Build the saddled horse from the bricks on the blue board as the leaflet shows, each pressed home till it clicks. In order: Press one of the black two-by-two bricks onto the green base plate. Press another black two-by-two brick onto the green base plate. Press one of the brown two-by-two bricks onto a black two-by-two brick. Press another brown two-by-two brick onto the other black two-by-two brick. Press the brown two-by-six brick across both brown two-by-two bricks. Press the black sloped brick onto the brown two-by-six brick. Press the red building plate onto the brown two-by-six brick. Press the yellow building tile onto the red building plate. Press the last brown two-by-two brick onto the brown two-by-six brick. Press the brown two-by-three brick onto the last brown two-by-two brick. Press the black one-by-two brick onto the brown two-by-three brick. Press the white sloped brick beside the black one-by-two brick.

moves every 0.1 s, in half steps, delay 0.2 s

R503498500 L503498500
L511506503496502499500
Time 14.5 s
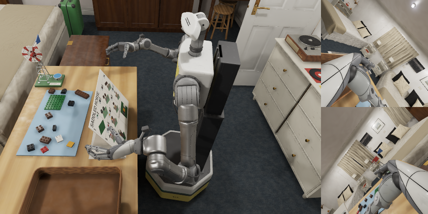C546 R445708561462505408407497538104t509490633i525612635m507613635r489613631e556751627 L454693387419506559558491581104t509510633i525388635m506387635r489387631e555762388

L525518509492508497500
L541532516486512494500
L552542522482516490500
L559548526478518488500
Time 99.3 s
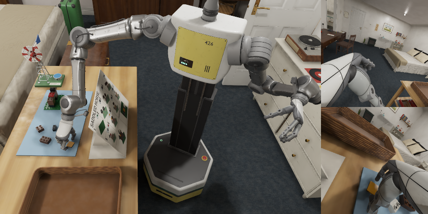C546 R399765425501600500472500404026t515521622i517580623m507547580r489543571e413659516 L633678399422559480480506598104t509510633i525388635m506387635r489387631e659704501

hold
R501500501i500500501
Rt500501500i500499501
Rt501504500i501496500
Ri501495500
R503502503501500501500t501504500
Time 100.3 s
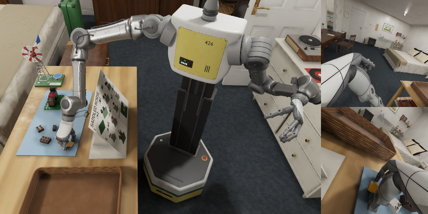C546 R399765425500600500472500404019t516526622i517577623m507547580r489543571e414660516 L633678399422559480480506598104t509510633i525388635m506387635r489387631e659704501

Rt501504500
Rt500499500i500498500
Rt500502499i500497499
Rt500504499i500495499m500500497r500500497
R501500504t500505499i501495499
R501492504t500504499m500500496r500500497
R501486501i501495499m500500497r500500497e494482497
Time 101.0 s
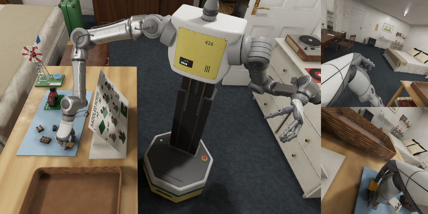C546 R399765425500600500472500404014t516531622i517574623m507547579r489544570e414660516 L634678399422559480480506598104t509510633i525388635m506387635r489387631e659704501

R501480501t500504499m500500497r500500497e493480496
R501476501m500500497r500500497e494478503
R497466511500504500500t500505499m500500497r500501497e494470514
R487454527499512501500t500505499m500500497e495462532
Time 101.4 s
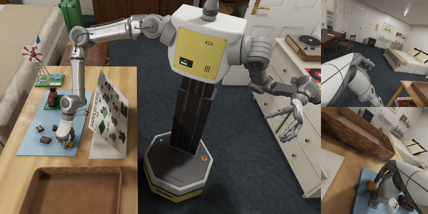C546 R398763425500600500472500404012t517532622i518573623m507547574r489544566e413657516 L633678400422559480480506598104t509510633i525388635m506387635r489387631e659704501

R475456555493524507500t500504499i500495498m500501498r500501498e505474562
R462464579490534513500e520496592
R455472591488538517500e528504598
R451478595488542517500e530502588
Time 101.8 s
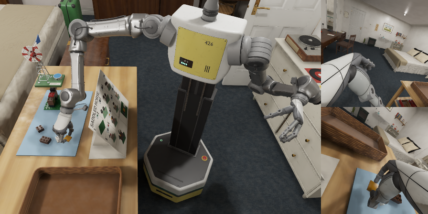C546 R395755431497600498462497407012t517532622i518573624m507547571r489545563e413650524 L633678399422559480480506598104t509510633i525388635m506387635r489387631e659704501

R451480593490542513500e523492567
R449480591493540507500
R449480591496542504500
R449482591497542503500
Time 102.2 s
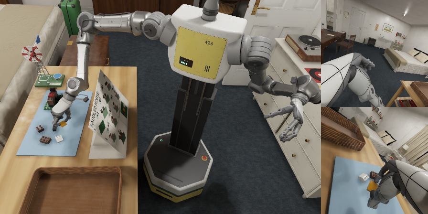C546 R384749451485599493437485424012t517532622i518573623m507548570r489545562e418649542 L633678400422559480480506598104t509510633i525388635m506387635r489387631e659704501

R449482591496540501500
R449480591494540500500e507460524
R448478593493542493500
R448480593492540486500
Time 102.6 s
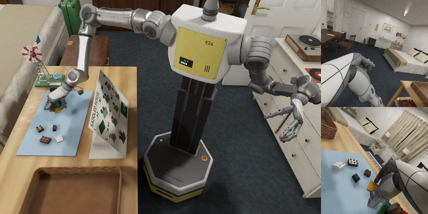C546 R372745471482598494417482447012t517532622i518573623m507548570r489545562e421643551 L633678400422559480480506598104t509510633i525388635m506387635r489387631e659704501

R445482593490540479500
R446486588490538476500
R459502567493530484500
R475518546497522491500
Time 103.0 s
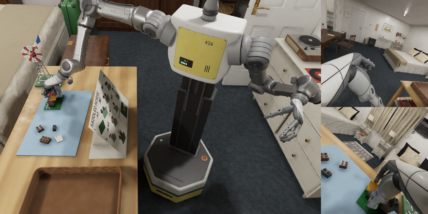C546 R360741492491599492403489476012t517532622i518573623m507548570r489545562e422632554 L633678400422559480480506598104t509510633i525388635m506387635r489387631e659704501

R488514522
R497504506
hold
hold
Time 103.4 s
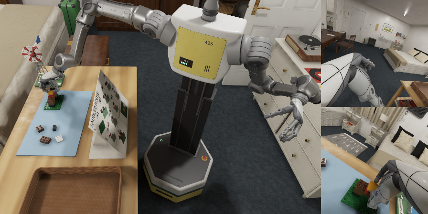C546 R354744503499599489400498493012t517532622i518573623m507548570r489545562e422631555 L633678400422559480480506598104t509510633i525388635m506387635r489387631e659704501

hold
hold
R503502500
R501504501501500499500
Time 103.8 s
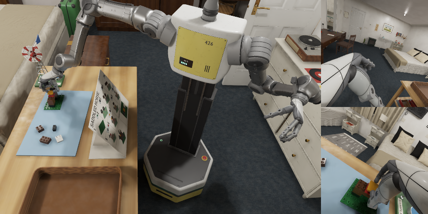C546 R354744503498599489400497493012t517532622i518573623m507548570r489545562e422631555 L633678400422559480480506598104t509510633i525388635m506387635r489387631e659704501

R501506501
R501504499
R501504499
R501502499
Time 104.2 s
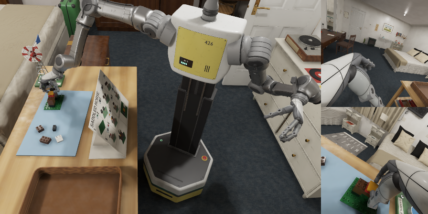C546 R354745503499599490400498493012t517532622i518573623m507548570r489545562e422632555 L633678400422559480480506598104t509510633i525388635m506387635r489387631e659704501

R503502500
R503504500
hold
Rt500505499i501495499m500500499r500501500
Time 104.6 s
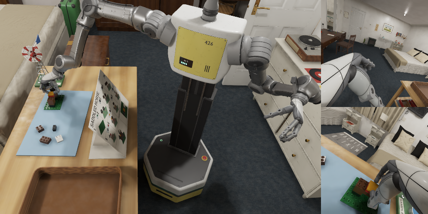C546 R354746503499599490400498493013t517532622i518573623m507548570r489545562e422633555 L633678400422559480480506598104t509510633i525388635m506387635r489387631e659704501

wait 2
R503500500t500502499i500497499
Rt500499500i499500500m500500501r500499500
R503498500i500501500
Rt500499500
R503496500t500498500i500502500
R504494499501500501500
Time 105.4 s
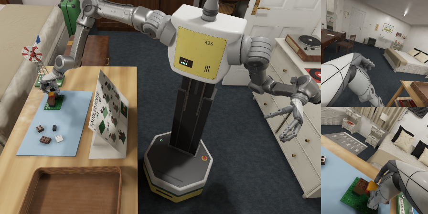C546 R354746503499599490400498493013t517531622i518573623m507548570r489545562e422634555 L633678400422559480480506598104t509510633i525388635m506387635r489387631e659704501

R513486499506500500500t499495500i499505500
R524482499510500499500t499492500i499506500m500499505r500499504
R531492498513500499500m500500506r500499506e490472481
R531506498513500499500m500500506r500499506e490488481
